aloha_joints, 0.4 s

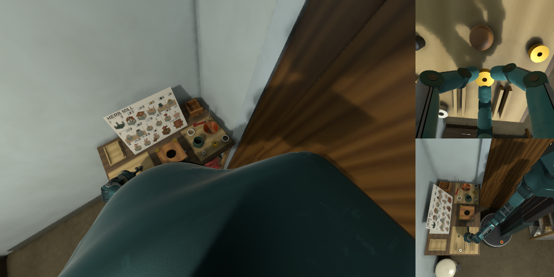R joints -45 18 64 -39 -68 -104, 426 250 844, 0 0 -100, -93 36 0, 18, tips 0 -17 151, 15 9 150, -15 9 150. Torso joints 828. Base. Camera 83 -34 1702, 38 -25 -89, -55 -84 0
[-0.777, 0.313, 1.112, -0.680, -1.183, -1.812, 0.12, 0.000, -0.017, 0.151, 0.015, 0.009, 0.150, -0.015, 0.009, 0.150, 0.828, 0.000, 0.000, 0.000]

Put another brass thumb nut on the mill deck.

[-0.777, 0.304, 1.164, -0.669, -1.219, -1.844, 0.02, 0.000, 0.001, 0.141, -0.009, -0.005, 0.134, 0.009, -0.005, 0.134, 0.828, 0.000, 0.000, 0.000]
